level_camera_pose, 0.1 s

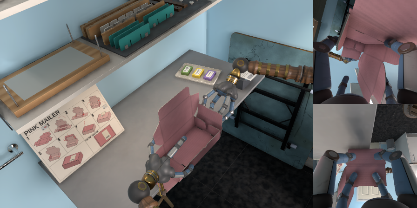R 172 950 927, -57 58 -58, 21 -58 -79, 80, tips 0 -50 179, 50 0 179, 0 50 179, -49 0 179. L -45 949 701, 46 33 82, -53 85 -5, 167, tips 0 89 181, 100 -2 178, 0 -98 179, -99 0 179. Base. Camera 1940, -9 67 74, 99 13 0
R543738482443558442521442421080t500500500i500500500m500500500r500500500 L489737425546533582447585495167t500500500i500500500m500500500r500500500 B500500500

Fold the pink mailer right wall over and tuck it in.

R538737476443558442522443421080r499501500 L489738425547533582448585495177t500510499i497501501m500501500r501499500
